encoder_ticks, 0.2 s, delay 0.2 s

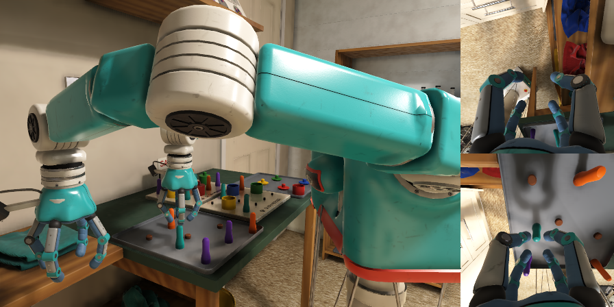R joints 92 28 -77 86 -88 86 57, 466 -32 83, 1 0 -100, -94 -33 -1, 31, tips 0 -22 123, 23 0 123, 0 23 123, -23 0 123. L joints 101 49 -100 71 -69 76 45, 576 244 111, 0 0 -100, 99 13 0, 60, tips 0 37 123, 37 0 123, 0 -37 123, -37 0 123. Torso joints 374. Base. Camera 289 676 363, 8 -98 -16, -100 -8 1
3093,2371,1166,3029,1043,3022,2694,31,0,-22,123,23,0,123,0,23,123,-23,0,123,3195,2601,911,2855,1268,2913,2562,60,0,37,123,37,0,123,0,-37,123,-37,0,123,374,0,0,2048

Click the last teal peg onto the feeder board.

3066,2359,1151,3017,1023,2997,2682,27,0,-17,123,18,0,123,0,19,124,-20,0,124,3195,2601,911,2855,1268,2913,2562,60,0,37,123,37,0,123,0,-37,123,-37,0,123,374,0,0,2048
